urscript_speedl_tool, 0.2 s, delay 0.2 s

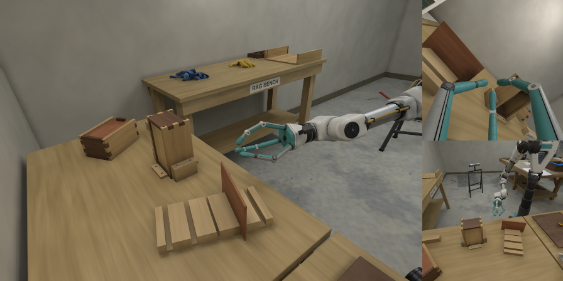R 63 354 578, -95 1 -31, -30 -34 89, 23, tips 0 -18 200, 15 9 199, -15 9 199. Base. Camera 1266, -3 49 87, 100 6 0

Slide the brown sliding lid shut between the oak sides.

speedl(in_tool([-0.042, -0.103, 0.002, -0.08, -0.15, 0.62]), a=5)
rq_move(222)
set_thumb([0.000, 0.000, 0.000])
set_index([0.000, 0.000, 0.000])
set_middle([0.000, 0.000, 0.000])
set_base([0.000, 0.000, 0.00])
